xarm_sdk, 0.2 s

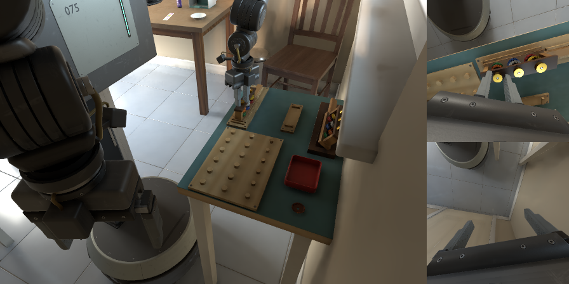R 480 -370 272, 0 0 -100, 88 47 0, 110. L 382 278 72, 1 0 -100, 40 92 0, 27. Camera 696 -455 588, -39 64 -66, 88 48 -5
right.set_servo_cartesian([480.3, -369.7, 271.8, -180.0, -0.1, 117.8])
right.set_gripper_position(850)
left.set_servo_cartesian([381.8, 277.7, 71.5, 179.9, 0.4, 156.3])
left.set_gripper_position(208)

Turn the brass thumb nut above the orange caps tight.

right.set_servo_cartesian([480.2, -369.6, 272.4, -180.0, -0.1, 117.8])
left.set_servo_cartesian([382.0, 277.6, 71.4, 180.1, 0.0, 165.8])
left.set_gripper_position(92)
